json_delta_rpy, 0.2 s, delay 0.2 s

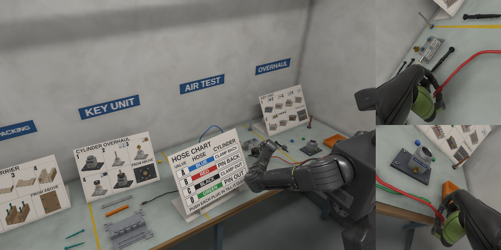R 410 -440 34, -1 -14 -99, 98 -21 2, 2, tips 18 35 106, 19 57 107, 6 46 61, -10 44 55, -22 43 50. L 568 60 32, 3 8 -100, -96 28 -1, 2, tips 18 -35 106, 18 -58 108, 6 -45 62, -10 -42 55, -22 -42 50. Base. Camera -384 876 1055, 80 -30 -52, -38 -92 -5

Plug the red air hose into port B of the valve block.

{"right": {"position": {"x": 7.8, "y": 18.5, "z": 12.3}, "rotation": {"roll": 11.3, "pitch": -2.1, "yaw": -0.7}, "grip": 0.00, "thumb": {"thumb_x": -0.3, "thumb_y": -1.0, "thumb_z": 0.3}}, "left": {"position": {"x": -2.5, "y": -23.4, "z": 12.5}, "rotation": {"roll": -11.1, "pitch": 2.9, "yaw": -0.1}, "grip": 0.00, "thumb": {"thumb_x": -0.1, "thumb_y": 1.1, "thumb_z": 0.9}, "index": {"index_x": 0.3, "index_y": -1.1, "index_z": -0.2}}}
